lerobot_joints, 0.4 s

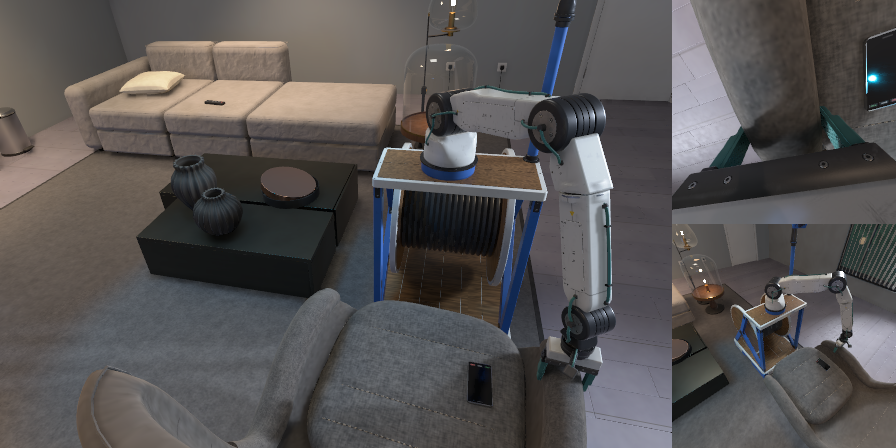R joints -33 69 88 0 23 39, 755 303 534, -1 -1 -100, -10 -100 1, 90. Camera 1518 -34 1491, -79 -24 -57, -25 97 -5
{"j1.pos": -32.7, "j2.pos": 69.3, "j3.pos": 88.3, "j4.pos": -0.3, "j5.pos": 22.9, "j6.pos": 38.6, "grip.pos": 82}

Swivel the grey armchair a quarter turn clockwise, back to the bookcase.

{"j1.pos": -32.3, "j2.pos": 69.1, "j3.pos": 88.8, "j4.pos": 0.3, "j5.pos": 22.3, "j6.pos": 37.8, "grip.pos": 100}
